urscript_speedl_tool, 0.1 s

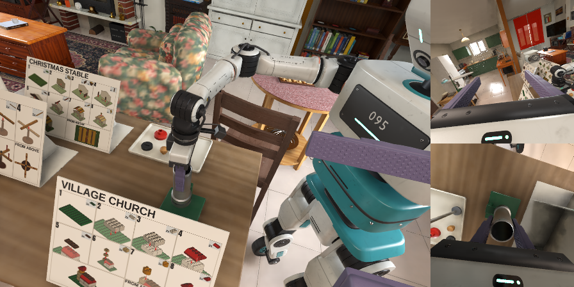R -27 546 431, -1 100 0, -15 0 -99, 53. L 99 119 92, -96 7 27, 28 19 94, 128. Base. Camera 727, 9 67 74, 99 -13 0

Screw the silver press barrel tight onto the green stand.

speedl(in_tool([0.002, -0.003, 0.001, -0.03, -0.01, 2.04]), a=5) # right
rq_move(161) # right
speedl(in_tool([0.000, 0.000, 0.000, 0.00, 0.00, 0.00]), a=5) # left
rq_move(0) # left
set_base([0.000, 0.000, 0.00])
